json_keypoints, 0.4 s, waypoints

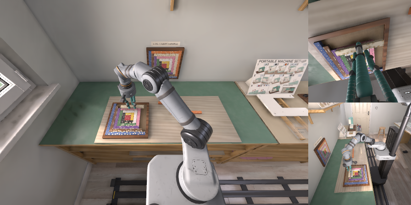R 515 334 875, -2 -1 -100, 50 -86 0, 32. Base. Head 0 50. Camera 17 170 1519, 64 0 -77, 0 -100 0
{"arm": {"points": [516.5, 334.9, 995.2, 501.4, 356.0, 875.2, 527.7, 311.1, 875.3]}, "base": [0.0, 0.0, 0.000], "head": [0.001, 0.881]}

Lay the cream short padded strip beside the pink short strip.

{"arm": {"points": [535.9, 358.2, 990.5, 524.5, 377.1, 870.5, 547.1, 338.5, 870.6]}, "base": [0.0, -0.2, 0.000]}
